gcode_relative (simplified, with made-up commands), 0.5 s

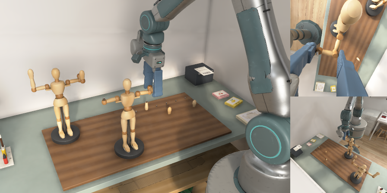R 505 212 280, 5 6 -100, 98 19 6, 62. Camera -488 466 844, 83 -20 -51, -23 -97 0

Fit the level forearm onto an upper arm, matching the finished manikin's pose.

G91 G1 X0.2 Y0.2 Z-0.4 A0.0 B0.0 C0.0 S77.0
